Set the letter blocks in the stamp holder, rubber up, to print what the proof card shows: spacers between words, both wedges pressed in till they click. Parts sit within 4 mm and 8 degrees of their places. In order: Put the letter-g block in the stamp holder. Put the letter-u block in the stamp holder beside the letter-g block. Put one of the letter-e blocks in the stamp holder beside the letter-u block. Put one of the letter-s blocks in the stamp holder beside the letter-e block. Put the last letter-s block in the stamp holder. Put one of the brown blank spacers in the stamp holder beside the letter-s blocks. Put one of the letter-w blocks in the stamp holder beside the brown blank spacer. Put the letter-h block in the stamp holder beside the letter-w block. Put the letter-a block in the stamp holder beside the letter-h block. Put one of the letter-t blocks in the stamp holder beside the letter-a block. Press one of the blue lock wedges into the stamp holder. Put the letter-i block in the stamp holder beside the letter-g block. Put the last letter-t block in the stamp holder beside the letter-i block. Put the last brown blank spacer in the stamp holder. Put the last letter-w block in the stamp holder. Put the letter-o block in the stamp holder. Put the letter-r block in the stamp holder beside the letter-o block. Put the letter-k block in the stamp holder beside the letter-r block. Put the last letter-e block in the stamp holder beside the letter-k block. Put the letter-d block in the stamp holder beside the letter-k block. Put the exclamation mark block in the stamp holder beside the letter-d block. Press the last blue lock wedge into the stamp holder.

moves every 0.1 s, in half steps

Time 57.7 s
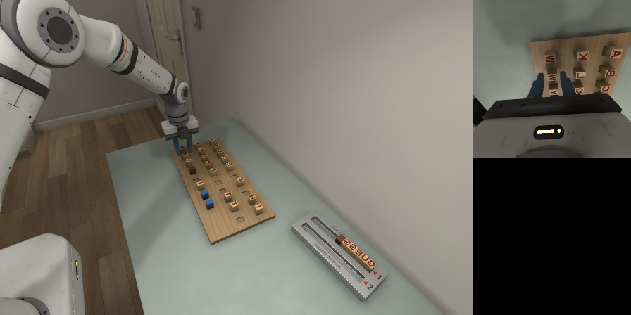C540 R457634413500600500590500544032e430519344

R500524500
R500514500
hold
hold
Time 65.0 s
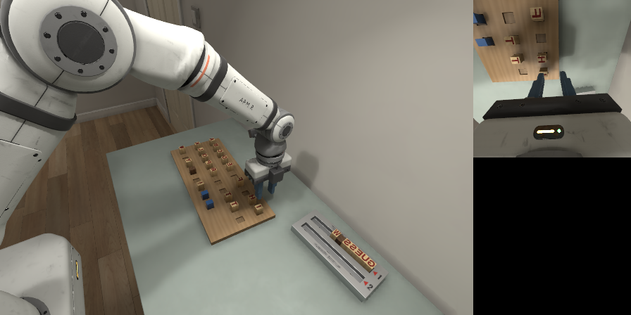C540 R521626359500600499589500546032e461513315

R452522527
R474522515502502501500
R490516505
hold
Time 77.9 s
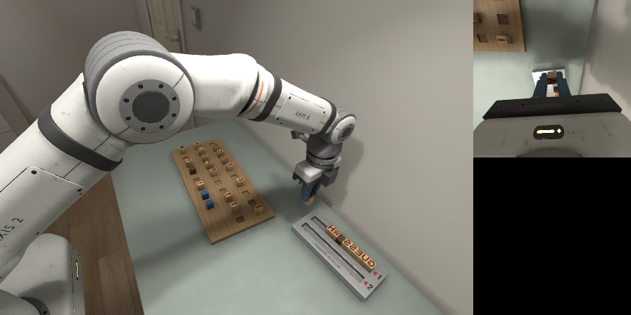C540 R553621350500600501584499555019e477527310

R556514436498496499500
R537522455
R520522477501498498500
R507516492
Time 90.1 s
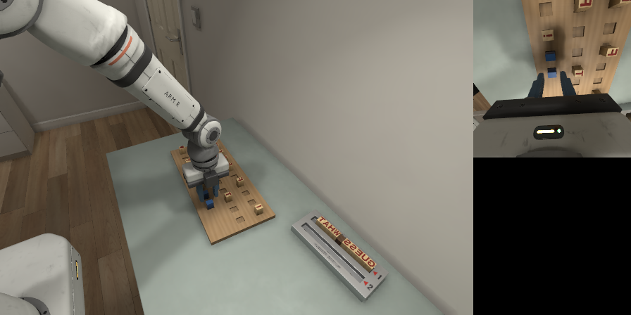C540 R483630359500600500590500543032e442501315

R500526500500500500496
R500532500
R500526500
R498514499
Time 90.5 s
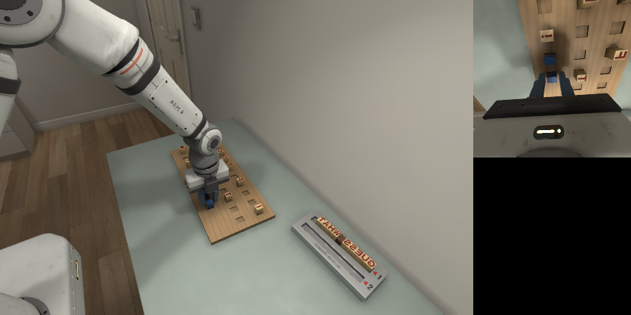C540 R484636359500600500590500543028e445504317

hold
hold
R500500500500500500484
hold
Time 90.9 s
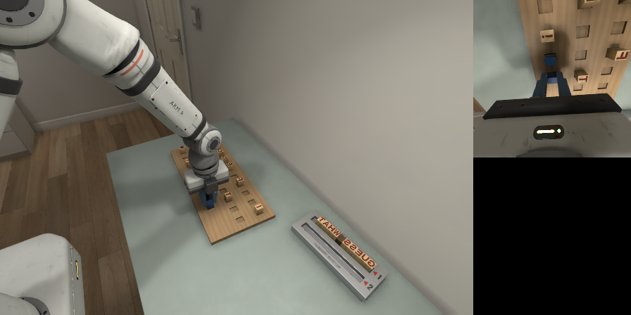C540 R483636359500600500590500543019e445504318

hold
hold
R500498500
R500484500500500500490
R503468499
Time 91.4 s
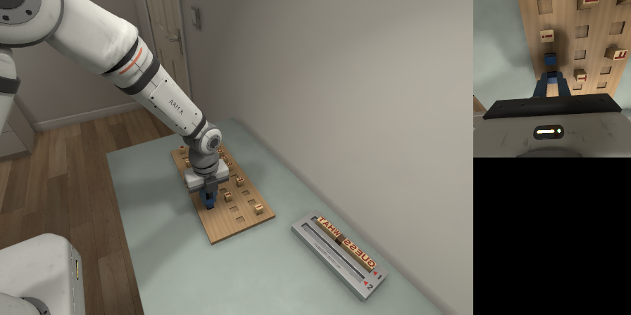C540 R483634359500600500590500543019e444504317

R509442497500498500500
R522428496500496500500
R555436492500494500500
R584462486500494500500
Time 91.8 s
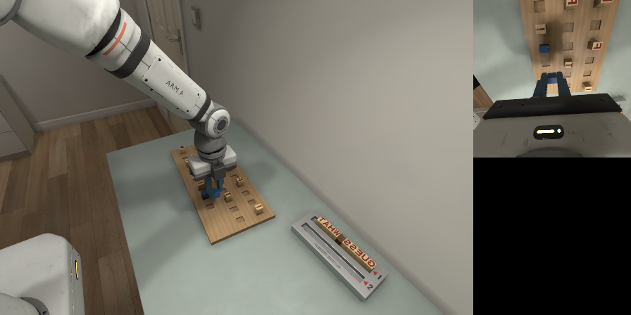C540 R491622358500600500589500546019e442499311

R604486482498494499500
R608496483498494499500
R608498483
R608500481501496498500
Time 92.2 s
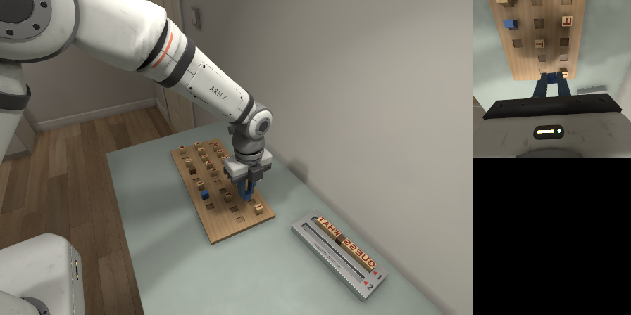C540 R513621354500600500587501549019e453505310

R608500481501494498500
R608500483501494498500
R608500483501494498500
R606500481501494498500
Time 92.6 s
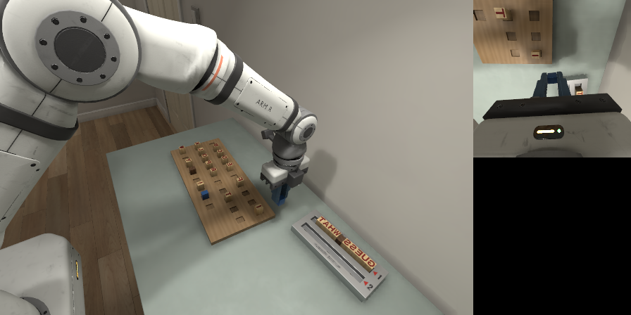C540 R535621350500600500585500553019e465513310

R604500482501494498500
R601504483
R586512487500494500500
R567520487
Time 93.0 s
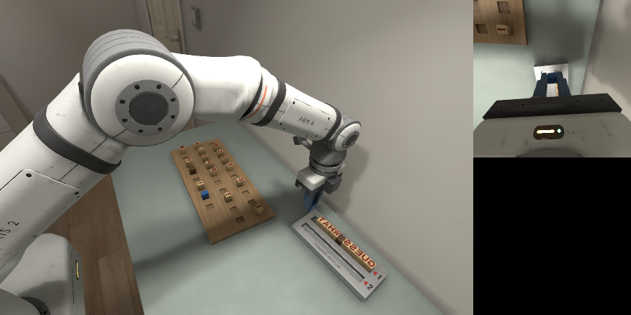C540 R554623347500600500583500556019e476525309

R540522493499496497500
R518518497
R504510501
R500504500
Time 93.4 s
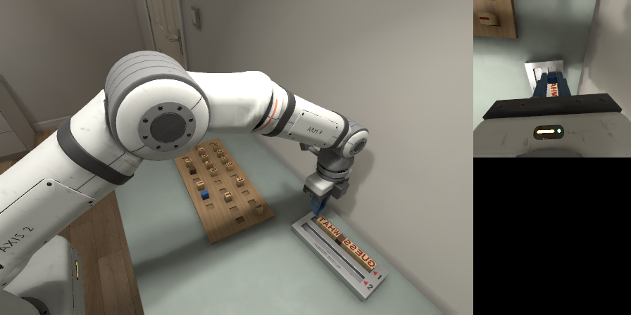C540 R558626346501600500582499557019e480531309

hold
hold
R498512499
R498526499
R500532500
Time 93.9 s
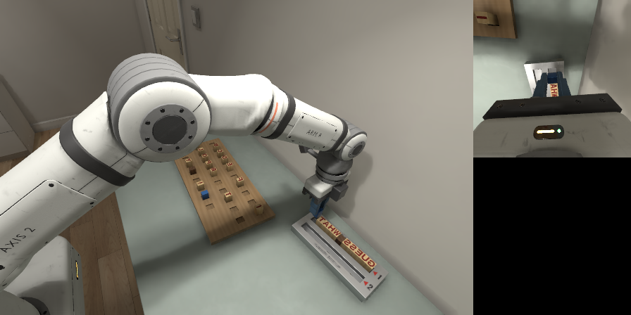C540 R557628346501600500582500557019e481532310

R501526503
R500522500
R498520499
R500518500
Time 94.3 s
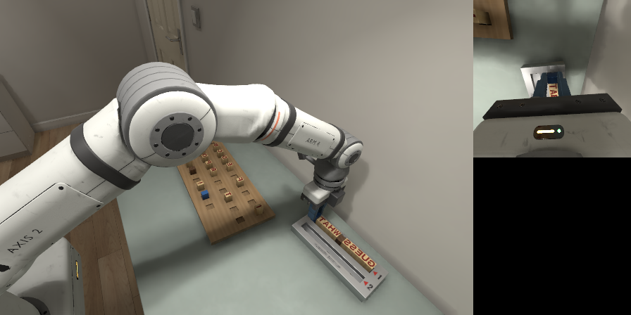C540 R557633346501600500582500557019e482534310

R500512500
hold
hold
R500508500
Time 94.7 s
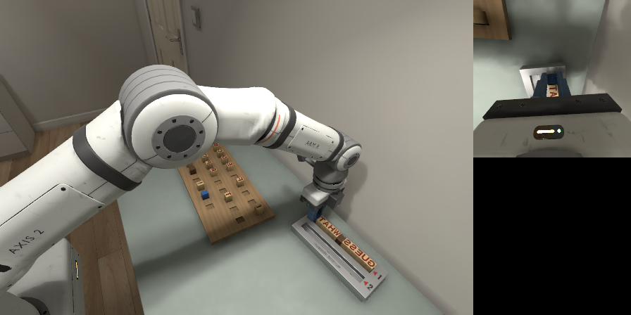C540 R557635346501600500582499557019e482535310

R500512500
R500516500
R500518500
R500520500
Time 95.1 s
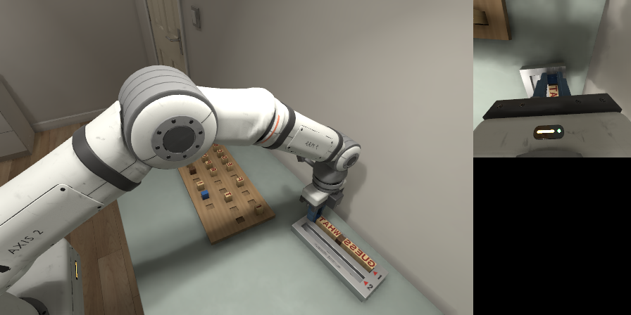C540 R557635346501600500582499557019e482535311

hold
hold
R500508500
R500502500
R500498500
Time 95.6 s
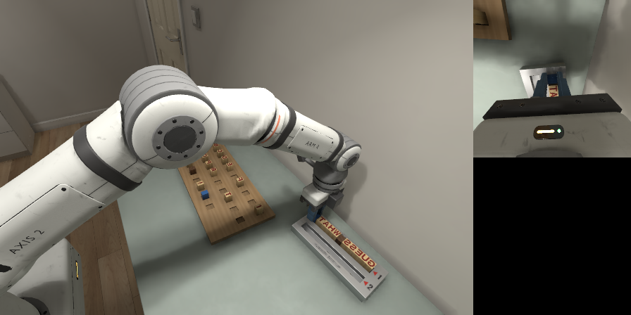C540 R557635346501600500582499557019e482535311

hold
R500496500
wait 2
R500496500500500500510
R500496500500500500504
hold
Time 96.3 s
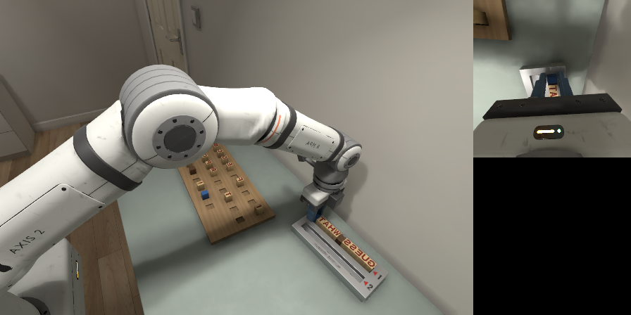C540 R558635346501600500582499557023e482535310

hold
R498490499500500500504
R498472499
R478456504500502500500
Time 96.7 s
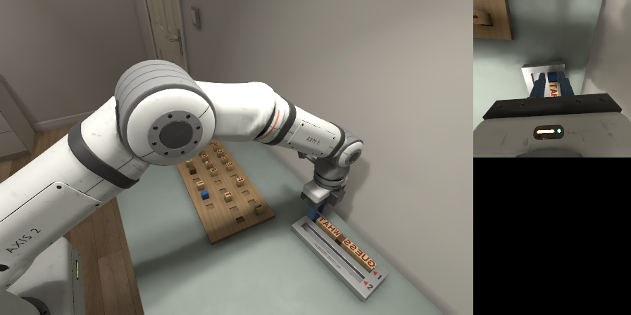C540 R557631346501600500582499557027e481533310

R445454510500506500500
R413464517500510500505
R396482518499510502500
R394496519499510502500
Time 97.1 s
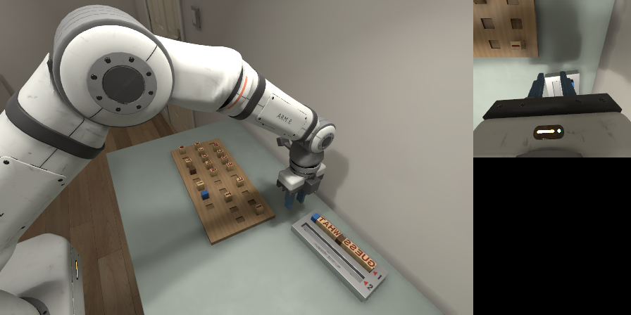C540 R540625350501600500586500552032e471520310

R395502520499512502500
R404506519499512502500
R420516515499510502500
R446522511501508503500
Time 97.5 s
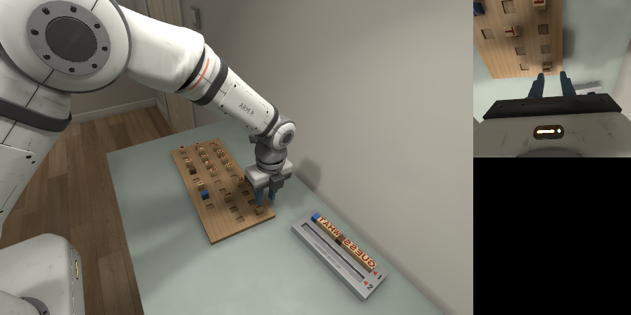C540 R522628354500600499589500545032e462512312

R471522506
R489516503
hold
hold
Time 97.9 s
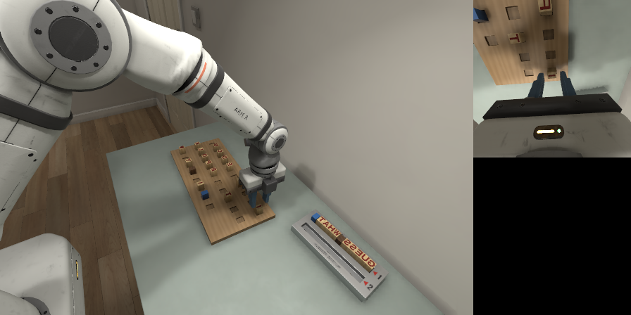C540 R519630354499600500590500544032e461512313

hold
R501514498
R500526500498500499496
R498532499
R500526500
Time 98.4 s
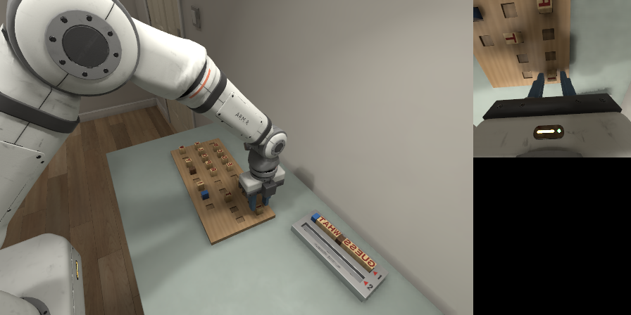C540 R519634354500600499590501544029e463514314

hold
R500504500
hold
R498500499500500500484
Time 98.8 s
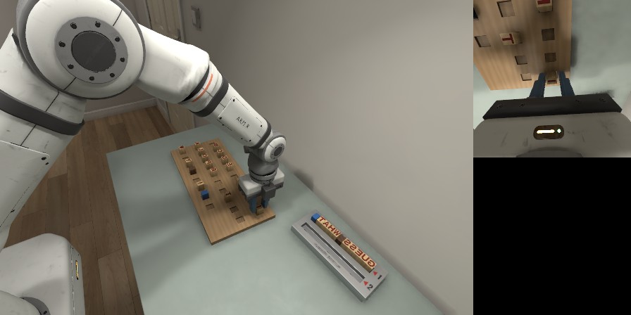C540 R519636354500600499590501544028e463515315

hold
hold
hold
R500490500
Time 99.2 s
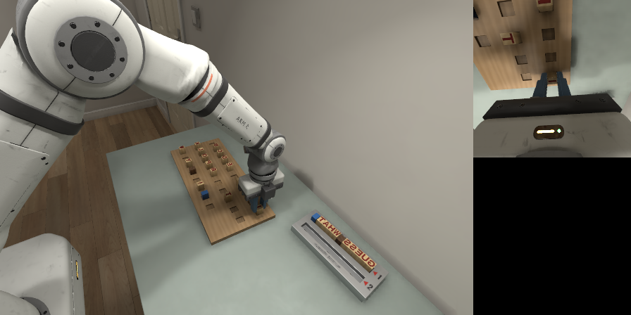C540 R519636354500600499590501544019e463515315

R500476500500500500490
R506452495500498500500
R514428488500496500500
R537428469500494500500
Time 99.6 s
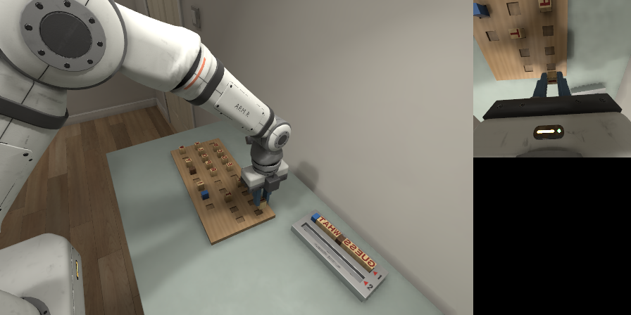C540 R521625353500600499589500545019e461511312

R562450448500494500500
R582480431500494500500
R590494425501494498500
R589498423501494498500
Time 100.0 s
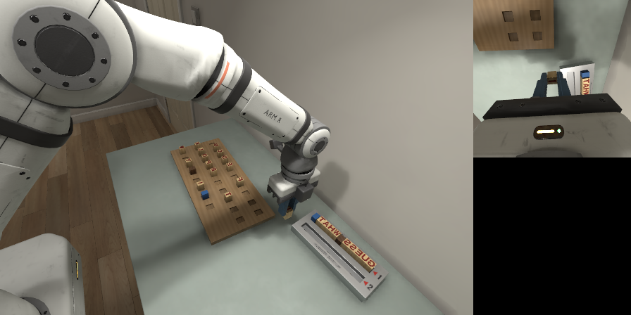C540 R537621339500600500587500549019e466512305

R588498425501494498500
R588500425500494500500
R588502425498494499500
R588502425499494497500
